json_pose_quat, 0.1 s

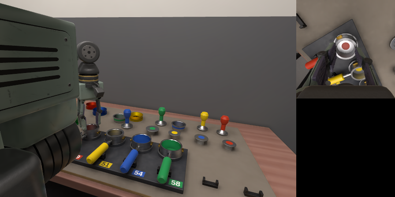R 534 125 84, 0 0 -100, 88 -48 0, 47. Base. Camera 78 -225 336, 92 27 -27, 30 -95 6
{"arm": {"position": [0.534, 0.125, 0.084], "rotation": [0.000, -0.859, -0.512, 0.000], "gripper": 0.047}, "base": [0.000, 0.000, 0.000]}

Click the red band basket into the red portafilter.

{"arm": {"position": [0.534, 0.125, 0.081], "rotation": [0.000, -0.859, -0.513, 0.000]}}
